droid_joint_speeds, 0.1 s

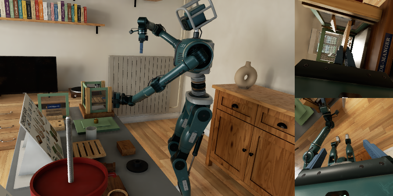R joints 123 36 -95 103 -61 98 -112, 397 -126 460, 0 0 -100, 0 -100 0, 110. L joints 48 -9 -94 30 -55 -54 43, 656 -31 100, 100 -8 0, 0 0 -100, 8. Torso joints 480. Base. Camera 377 1625 593, -3 -96 -27, -100 1 6

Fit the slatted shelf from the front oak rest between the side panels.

[0.00, 0.00, 0.00, 0.00, 0.00, 0.00, 0.00, 0.00, 0.00, -0.02, 0.00, -0.03, 0.00, 0.00, 0.01, 0.83, 0.000, 0.000, 0.000, 0.00]
